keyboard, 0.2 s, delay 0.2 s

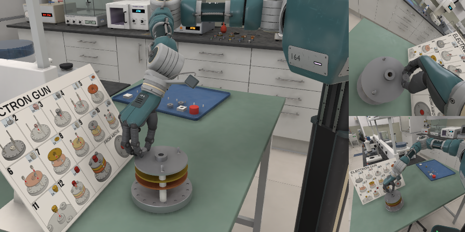R -81 405 705, 1 100 -1, -68 -1 -73, 16, tips 14 31 124, 24 60 125, 6 63 126, -9 41 57, -21 40 52. Base. Camera 523, 0 41 91, 100 1 0

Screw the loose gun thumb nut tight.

> e23 x14 little 0 1 -1
